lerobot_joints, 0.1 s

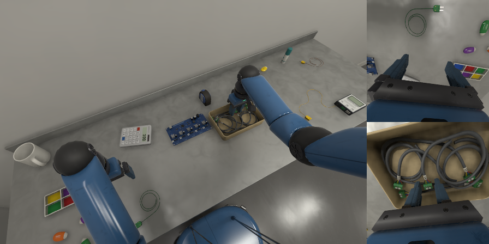R joints 11 22 66 0 -88 -11, 560 -312 875, 0 0 -100, 1 100 0, 34. L joints 7 5 109 0 -114 -7, 450 262 982, 0 0 -100, 0 100 0, 94. Torso joints 802. Base. Camera 233 93 1532, 50 -20 -84, -44 -90 -5
{"right_j1.pos": 11.3, "right_j2.pos": 22.5, "right_j3.pos": 65.8, "right_j4.pos": -0.1, "right_j5.pos": -88.3, "right_j6.pos": -10.6, "right_grip.pos": 37, "left_j1.pos": 7.2, "left_j2.pos": 5.0, "left_j3.pos": 109.5, "left_j4.pos": 0.0, "left_j5.pos": -114.5, "left_j6.pos": -7.1, "left_grip.pos": 100, "t1.pos": 802.1, "forward.pos": 0.0, "left.pos": 0.0, "turn_left.pos": 0.0}

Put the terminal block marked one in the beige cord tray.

{"right_j1.pos": 11.3, "right_j2.pos": 22.5, "right_j3.pos": 65.9, "right_j4.pos": -0.1, "right_j5.pos": -88.3, "right_j6.pos": -10.6, "right_grip.pos": 37, "left_j1.pos": 7.2, "left_j2.pos": 5.0, "left_j3.pos": 109.4, "left_j4.pos": 0.0, "left_j5.pos": -114.5, "left_j6.pos": -7.1, "left_grip.pos": 100, "t1.pos": 802.1, "forward.pos": 0.1, "left.pos": 0.1, "turn_left.pos": 0.0}
